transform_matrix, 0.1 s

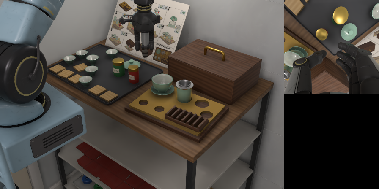R 746 275 141, 3 5 -100, 65 76 6, 31, tips 0 -29 176, 30 27 178, 0 26 178, -30 27 178. Base. Camera -197 -745 838, 56 62 -56, 73 -68 -3
matrix: -0.759 0.650 0.030 0.746 0.651 0.758 0.051 0.275 0.011 0.058 -0.998 0.141; gripper: 0.031; thumb: 0.000 -0.029 0.176; index: 0.030 0.027 0.178; middle: 0.000 0.026 0.178; ring: -0.030 0.027 0.178
base: 0.000 0.000 0.000

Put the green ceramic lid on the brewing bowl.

matrix: -0.782 0.622 0.037 0.754 0.623 0.780 0.056 0.330 0.006 0.067 -0.998 0.136; gripper: 0.029; thumb: 0.000 -0.028 0.176; index: 0.030 0.026 0.178; ring: -0.030 0.025 0.177
